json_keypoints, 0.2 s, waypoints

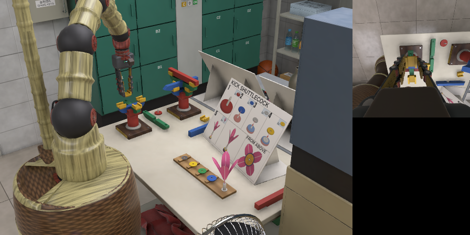R 407 581 196, 0 -1 -100, 99 13 0, 33. Base. Camera -177 -1082 983, 40 79 -47, 88 -47 -3
{"arm": {"points": [406.9, 583.0, 316.4, 380.5, 578.0, 196.5, 432.9, 585.0, 196.3]}, "base": [0.0, 0.0, 0.000]}

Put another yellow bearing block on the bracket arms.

{"arm": {"points": [405.1, 594.3, 300.2, 382.9, 590.9, 180.3, 427.1, 596.7, 180.2]}, "base": [0.6, -0.4, 0.000]}
